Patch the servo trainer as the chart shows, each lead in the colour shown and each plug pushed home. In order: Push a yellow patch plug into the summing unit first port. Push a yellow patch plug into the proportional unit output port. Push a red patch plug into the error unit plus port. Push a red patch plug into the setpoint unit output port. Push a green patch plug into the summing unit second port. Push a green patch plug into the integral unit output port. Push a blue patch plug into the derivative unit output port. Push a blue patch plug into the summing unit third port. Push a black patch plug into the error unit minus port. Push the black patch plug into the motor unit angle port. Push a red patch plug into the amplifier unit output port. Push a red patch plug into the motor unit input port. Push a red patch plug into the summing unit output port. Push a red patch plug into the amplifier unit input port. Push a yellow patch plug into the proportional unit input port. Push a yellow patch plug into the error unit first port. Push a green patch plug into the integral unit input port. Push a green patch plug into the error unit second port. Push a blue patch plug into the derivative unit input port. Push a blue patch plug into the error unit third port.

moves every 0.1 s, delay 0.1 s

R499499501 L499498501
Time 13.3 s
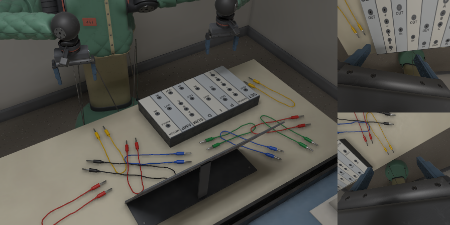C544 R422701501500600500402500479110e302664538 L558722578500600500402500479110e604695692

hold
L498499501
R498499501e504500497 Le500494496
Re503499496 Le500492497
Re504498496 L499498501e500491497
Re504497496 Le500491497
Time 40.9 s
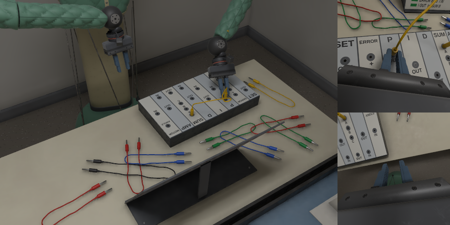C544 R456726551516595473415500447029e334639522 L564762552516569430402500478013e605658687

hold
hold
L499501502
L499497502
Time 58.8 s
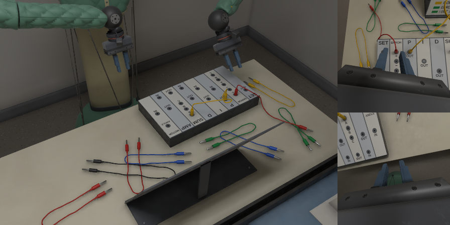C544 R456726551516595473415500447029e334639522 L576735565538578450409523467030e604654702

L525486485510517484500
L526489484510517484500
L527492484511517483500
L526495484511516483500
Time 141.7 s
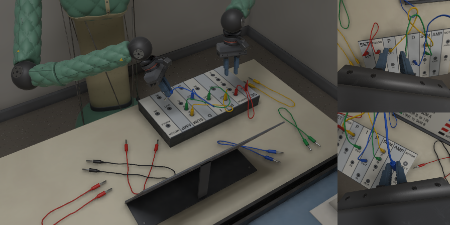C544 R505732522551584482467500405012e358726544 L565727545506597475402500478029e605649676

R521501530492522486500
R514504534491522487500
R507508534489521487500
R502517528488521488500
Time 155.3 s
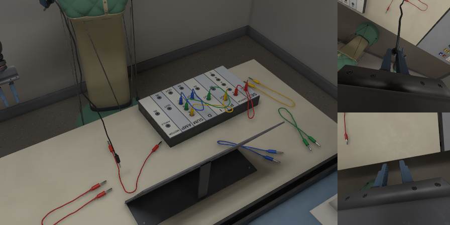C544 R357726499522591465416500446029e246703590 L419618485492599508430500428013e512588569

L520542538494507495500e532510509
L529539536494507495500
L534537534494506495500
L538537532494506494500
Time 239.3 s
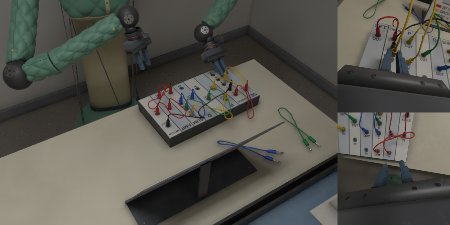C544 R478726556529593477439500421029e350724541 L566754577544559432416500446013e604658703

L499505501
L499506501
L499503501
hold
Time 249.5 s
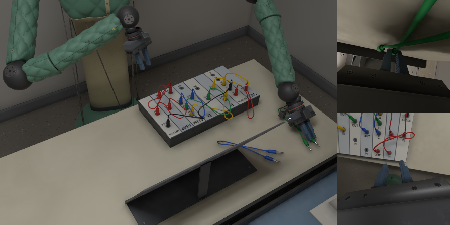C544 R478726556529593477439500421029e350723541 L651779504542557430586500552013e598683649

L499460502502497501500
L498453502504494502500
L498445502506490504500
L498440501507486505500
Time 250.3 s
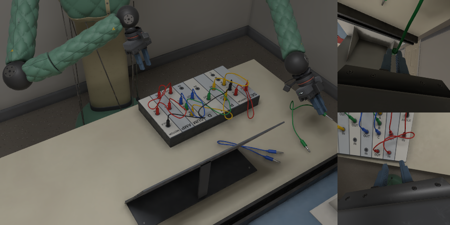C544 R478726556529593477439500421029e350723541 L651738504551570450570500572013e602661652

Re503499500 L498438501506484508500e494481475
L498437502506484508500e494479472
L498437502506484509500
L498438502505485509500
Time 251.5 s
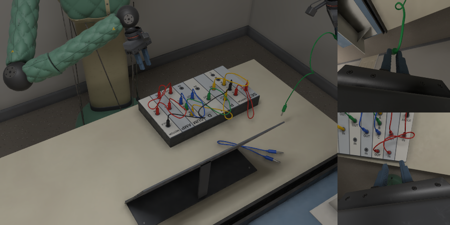C544 R478726556529593477439500421029e350724540 L648667523534594497507501600013e600638647

L489490559500484511500
L489496560499484510500
L489500558499485510500
L489503560498484511500
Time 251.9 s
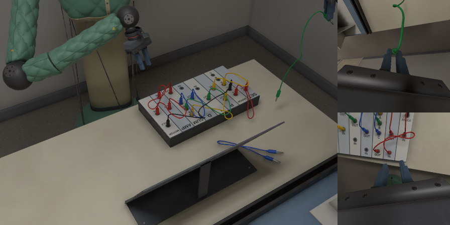C544 R478726556529593477439500421029e349723541 L644662548520598502484501599013e604640667

L489507559498485510500
L489509560497484510500
L488511559496484510500
L488512557496485509500
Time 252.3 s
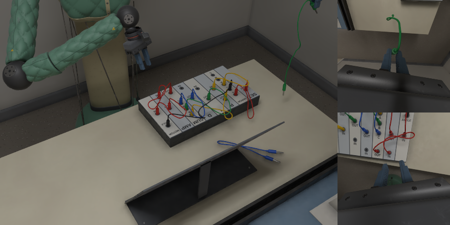C544 R478726556529593477439500421029e349723540 L640666574505600501461501592013e605647691

L488514556496485509500
Re504499500 L486515555495485509500e488516554
L483517555494485508500e484520555
L479519554493484508500
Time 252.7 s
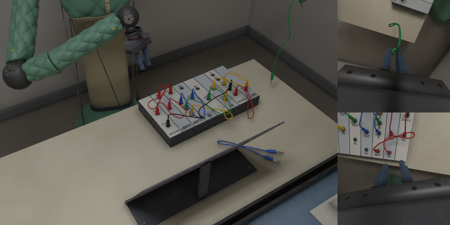C544 R478726556529593477439500421029e349723541 L635672598492599494441500581013e601653717

L475521550493484508500
L471523547493484508500e472519557
L465525539492485507500e470520552
L459528531492485506500e468520549
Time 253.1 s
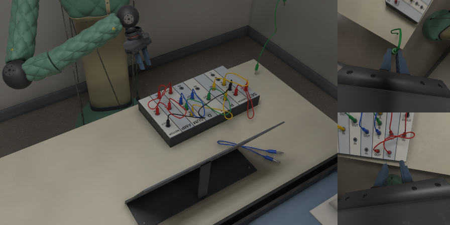C544 R478726556529593477439500421029e349723540 L625682620484597480424500565013e589662745

L455529517492485505500e470519541
L452530504491485505500e474518531
L450529491491485505500e480515522
L452526481491485504500e487512513
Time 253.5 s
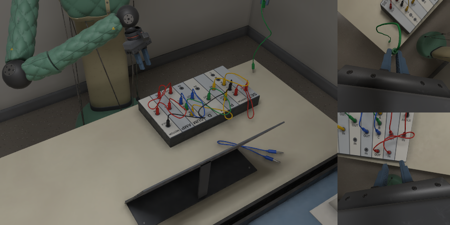C544 R478726556529593477439500421029e349723541 L608693628483593467412501548013e575671765

L453524474490485504500e493509505
L454523469490485503500e499507499
L457520466491486502500e506504492
L457519463492489501500e514499484
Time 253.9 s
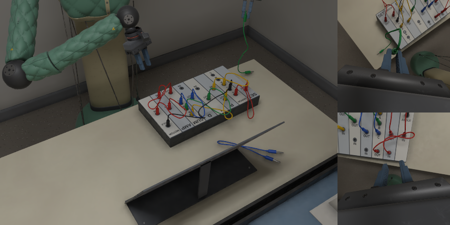C544 R478727556529593477439500421029e349723540 L585707617488585449403500524013e571676769

L457519462494493501500e522495473
L458519463e529491463
L459520463e534485455
L458521463e536482449
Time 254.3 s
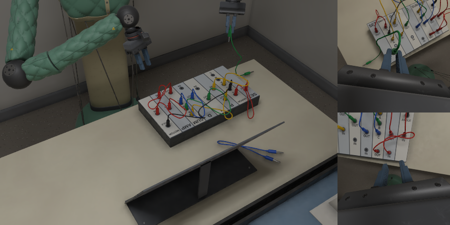C544 R478726556529593477439500421029e349723541 L569715603492581442401500513013e579674759

L459521464e534484442
L459521464e534480436
L459523465e533474430
L461527467e529473424
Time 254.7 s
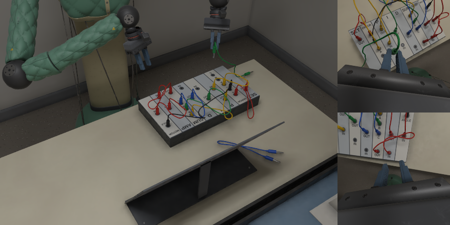C544 R478726556529593477439500421029e349723540 L550726584492581442401500513013e594667735

L468531473e522475428
L476535481
L488534491
L496531499
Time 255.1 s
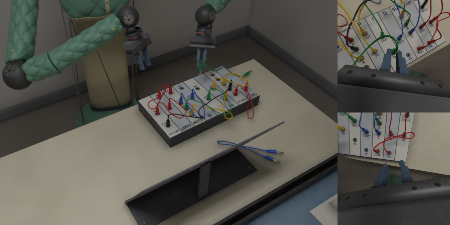C544 R478727556529593477439500421029e350723540 L536741572492581442401500513013e603657706

L498525502
L499517502
L499509501e500501489
Le500501494
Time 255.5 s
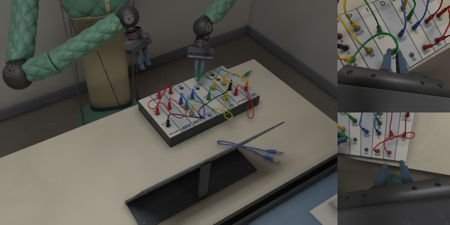C544 R478726556529593477439500421029e350723540 L535753571492581441401500513013e605656698

hold
hold
hold
L499501499
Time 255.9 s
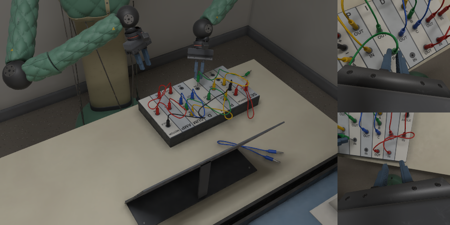C544 R478726556529593477439500421029e349723540 L535754571492581441401500513013e605656697

L499503498
L499504499
L499504500e500503494
L499505501
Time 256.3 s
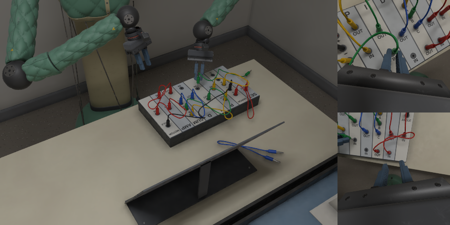C544 R478726556529593477439500421029e350723540 L535756570492581441401500513013e605656695

L499506502
hold
L499501501
hold
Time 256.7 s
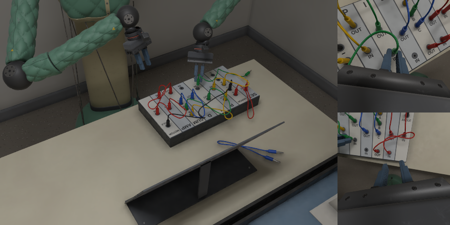C544 R478726556529593477439500421029e350723540 L535758571492580441401500513013e605657695

hold
L499503501
L499508501
L499510501
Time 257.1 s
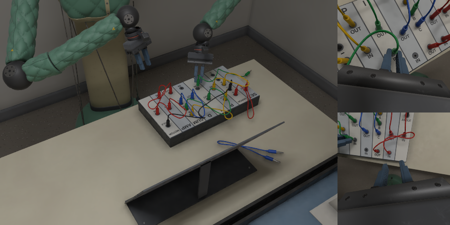C544 R478726556529593477439500421029e350723540 L535759570492581441401500513013e605657694

Re502500501 L499510501e501505490
L499509501e500505491
L499511501e501503489
L499511501e501503489
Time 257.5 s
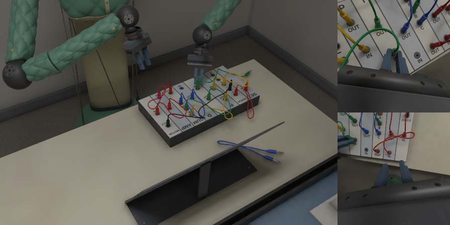C544 R478726556529593477439500421029e350723541 L535762571492580441401500513013e605658693

L499509501
hold
hold
L499501501
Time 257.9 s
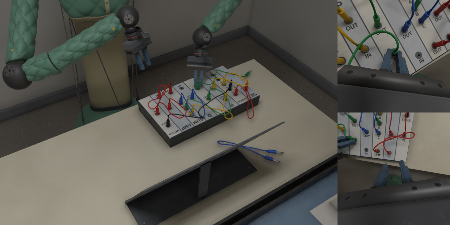C544 R478726556529593477439500421029e350723541 L535764570492580440401500513013e605659692

L499497501
hold
hold
hold
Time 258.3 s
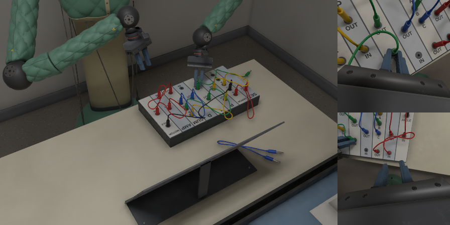C544 R478727556529593477439500421029e350723541 L535764570492581442401499513013e605659692

hold
L499497501500500499516
hold
hold
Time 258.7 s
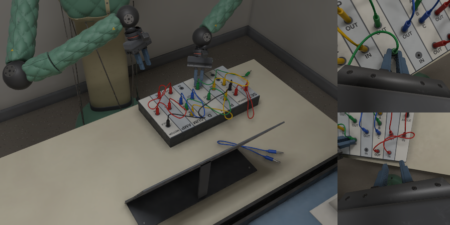C544 R478726556529593477439500421029e350723541 L535764570492581442401500513013e605659691

hold
L499498501
hold
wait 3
L500486506
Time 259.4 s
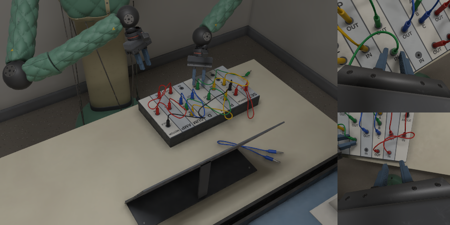C544 R478726556529593477439500421029e350723541 L535763571493581442401500513029e605659692

L500471512
L500458516501500500500
L502451516503501500500
L508451515508503499500
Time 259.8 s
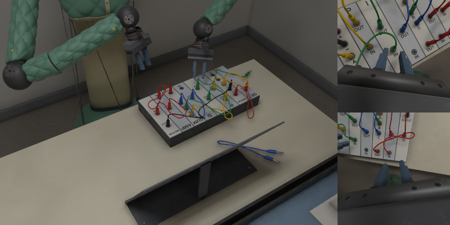C544 R478726556529593477439500421029e350723541 L536753575493581442401500513029e604657702

L513454514514505497500
L524464516518506497500
L539475521520507496500
L550486524520508496500
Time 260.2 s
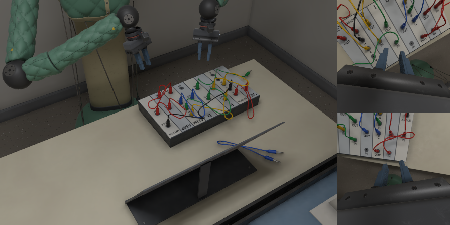C544 R478726556529593477439500421029e349723541 L542733581492591459402500520029e602655714

L555492525521508495500e498502503
L556498525521508494500
L555503523520508493500
L555511524521507492500
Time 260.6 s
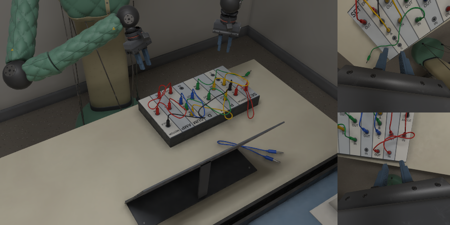C544 R478726556529593477439500421029e350723541 L566730592495599488405499531029e600655719

L552519523521507491500
L544530519520508490500
L535543517520508489500
L524548513519507490500
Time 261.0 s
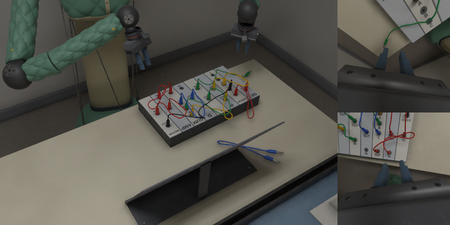C544 R478726556529593477439500421029e349723541 L588738601508598518409499542029e602654713

L517546510516506491500
L511539508511504493500
L507532507506503495500
L503521506
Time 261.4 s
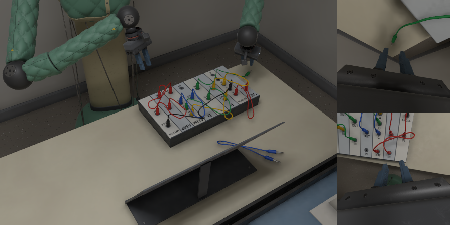C544 R478727556529593477439500421029e349723541 L597758606521590539413499550029e604656698

hold
L500499501500500499500
L499498500
hold
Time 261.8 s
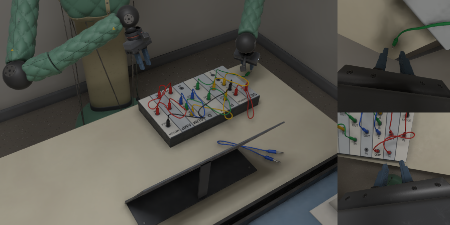C544 R478726556529593477439500421029e349723541 L598764607524588540414500551029e605657696

L500505503502501499500
L501513508506502497500e502504480
L502519510509504495500e502505472
L503522511510505493500e502506469
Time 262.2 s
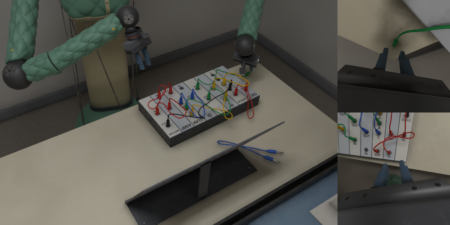C544 R478726556529593477439500421029e349723541 L598767608526586544415499552029e605658693

L503521511508504494500
L503516509
L502512508
L502507506
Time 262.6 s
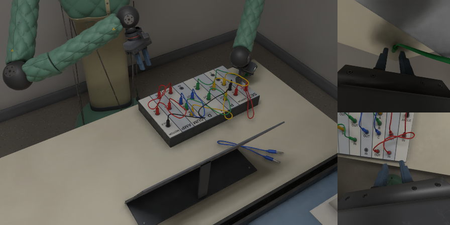C544 R478727556529593477439500421029e350723540 L600776612535579551418500557029e605660685

L500503503
L499500501
hold
L499498500500500500471
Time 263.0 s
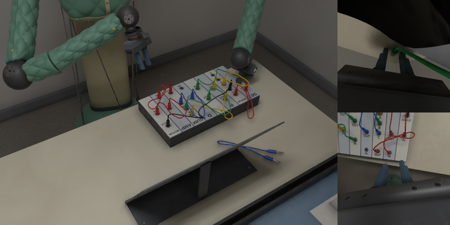C544 R478726556529593477439500421029e350723541 L601780614535579551418500557029e605661685

L499498501
hold
hold
hold
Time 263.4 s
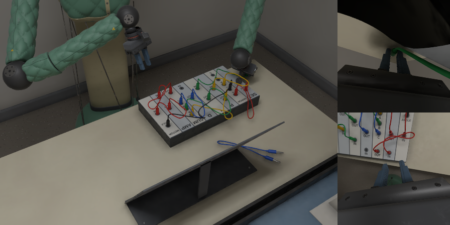C544 R478726556529593477439500421029e350723541 L601780614535579551418500557013e605661685

hold
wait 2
L499486500
L498472500499499500500
L496459499496496502500
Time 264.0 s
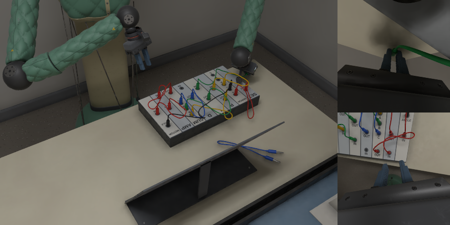C544 R478726556529593477439500421029e350723541 L601778613535579551418500557013e605660686

L495451497493493504500
L493444495489489506500
L491441493485486508500
L490441491483484508500
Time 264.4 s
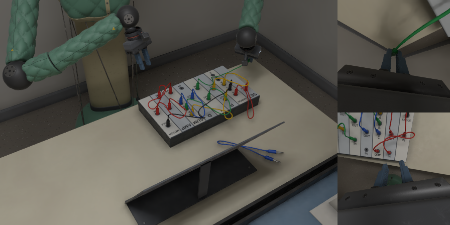C544 R478726556529593477439500421029e350723541 L598754611523587543411501546013e604656701

L489440488481483508500
L486443483481484506500
L483446478481484505500e495502515
L480450469481484504500e497505506
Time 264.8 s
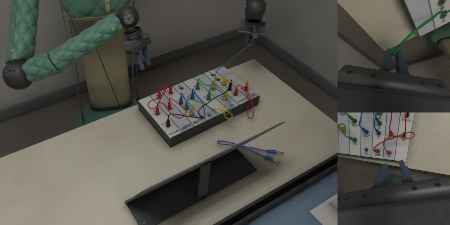C544 R478726556529593477439500421029e349723541 L593729605506598520403501523013e601654717

L478456462480484503500
L476464455479484502500
L473474453480484500500
L469483450480484499500
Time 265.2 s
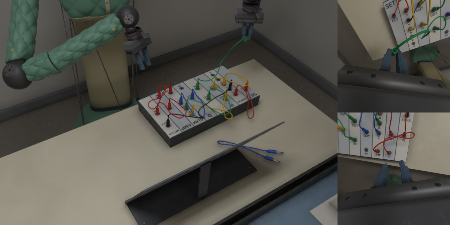C544 R478727556529593477439500421029e349723541 L584713588501600491400500498013e600655719

L465495455480484498500
L466518476479484496500
L469537501480485495500
L475543517481486494500
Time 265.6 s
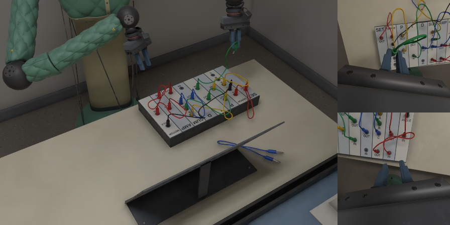C544 R478727556529593478439500421029e350723541 L570716573511593464404501474013e602654713

Re503500500 L480545524482486494500e495506516
L484544524484487493500e497506508
L486542520486487493500
L488540515489490494500
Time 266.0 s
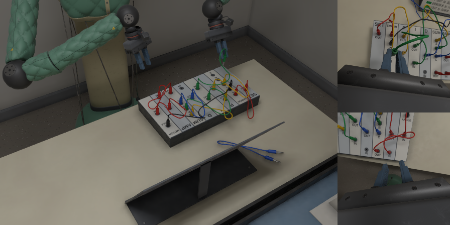C544 R478726557529593477439500421029e350723541 L563735582529579445411501454013e600656721

L491537510492493496500
L496530506496496498500
L498522504
L499513503
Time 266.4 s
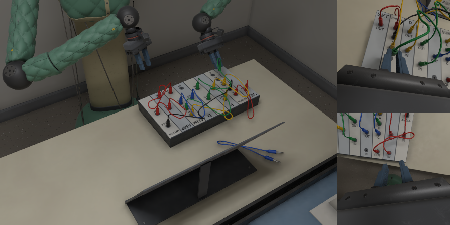C544 R478727556529593477439500421029e350723541 L560751586538571441416500446013e602657713

L498504502
hold
hold
hold
hold
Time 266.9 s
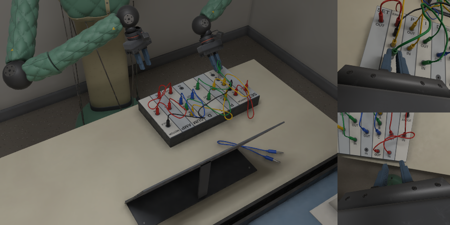C544 R478726556529593477439500421029e350723541 L560753586538571441416500446013e602657711

hold
L500498500
hold
hold
hold
